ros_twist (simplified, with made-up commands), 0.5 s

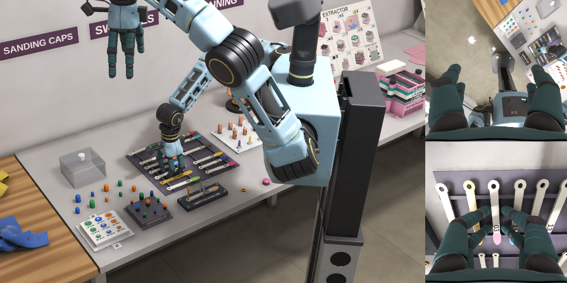R 424 -278 15, 0 0 -100, 64 -76 0, 15, tips 19 -16 132, 19 16 131, -19 16 131, -19 -16 131. L 454 141 624, 0 0 -100, 0 -100 0, 112, tips 19 66 131, 19 -66 131, -19 -66 131, -19 66 131. Base. Camera 187 1280 1168, 5 -84 -55, -100 -8 3

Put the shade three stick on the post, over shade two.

right_twist: {linear: {x: 0.000, y: 0.000, z: 0.000}, angular: {x: 0.00, y: 0.00, z: 0.00}}
right_gripper: {position: 0.000}
right_thumb: {thumb_x: 0.000, thumb_y: 0.016, thumb_z: -0.005}
right_index: {index_x: 0.000, index_y: -0.022, index_z: -0.009}
right_middle: {middle_x: 0.000, middle_y: -0.022, middle_z: -0.008}
right_ring: {ring_x: 0.000, ring_y: 0.023, ring_z: -0.008}
left_twist: {linear: {x: 0.000, y: 0.000, z: 0.000}, angular: {x: 0.00, y: 0.00, z: 0.00}}
left_gripper: {position: 0.112}
left_thumb: {thumb_x: 0.000, thumb_y: 0.000, thumb_z: 0.000}
left_index: {index_x: 0.000, index_y: 0.000, index_z: 0.000}
left_middle: {middle_x: 0.000, middle_y: 0.000, middle_z: 0.000}
left_ring: {ring_x: 0.000, ring_y: 0.000, ring_z: 0.000}
cmd_vel: {linear: {x: 0.000, y: 0.000}, angular: {z: 0.000}}
